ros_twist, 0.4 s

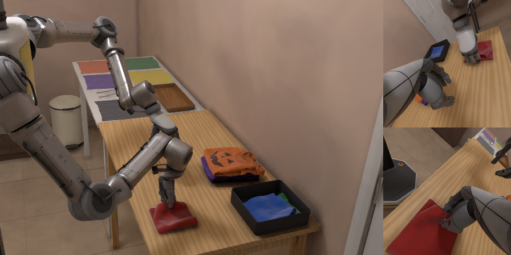R 544 -72 812, 5 -28 -96, -16 94 -29, 14, tips 16 35 134, 25 66 135, 6 66 135, -11 66 131. L 564 138 912, 0 0 -100, -70 72 0, 35, tips 14 -25 134, 25 -76 135, 6 -76 135, -11 -77 131. Base. Camera 289 -1330 1747, 23 87 -44, 97 -23 4

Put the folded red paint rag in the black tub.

right_twist: {linear: {x: -0.004, y: 0.021, z: 0.003}, angular: {x: 0.38, y: 0.06, z: -0.03}}
right_gripper: {position: 0.023}
right_thumb: {thumb_x: -0.001, thumb_y: -0.007, thumb_z: 0.000}
right_index: {index_x: 0.000, index_y: 0.007, index_z: 0.001}
right_middle: {middle_x: 0.000, middle_y: 0.010, middle_z: -0.001}
right_ring: {ring_x: 0.000, ring_y: 0.012, ring_z: 0.000}
left_twist: {linear: {x: 0.000, y: 0.000, z: 0.000}, angular: {x: 0.00, y: 0.00, z: 0.00}}
left_gripper: {position: 0.035}
left_thumb: {thumb_x: 0.000, thumb_y: 0.000, thumb_z: 0.000}
left_index: {index_x: 0.000, index_y: 0.000, index_z: 0.000}
left_middle: {middle_x: 0.000, middle_y: 0.000, middle_z: 0.000}
left_ring: {ring_x: 0.000, ring_y: 0.000, ring_z: 0.000}
cmd_vel: {linear: {x: 0.000, y: 0.000}, angular: {z: 0.000}}
